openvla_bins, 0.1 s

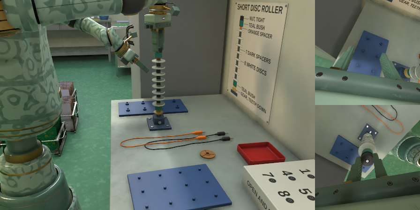R 3 -218 1028, 1 93 37, -54 32 -78, 26. L -63 -172 1263, 69 56 47, 32 34 -88, 63. Base. Camera 501, 0 -93 -37

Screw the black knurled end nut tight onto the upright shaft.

128 128 128 129 168 143 42 128 128 128 128 128 128 146 128 128 128
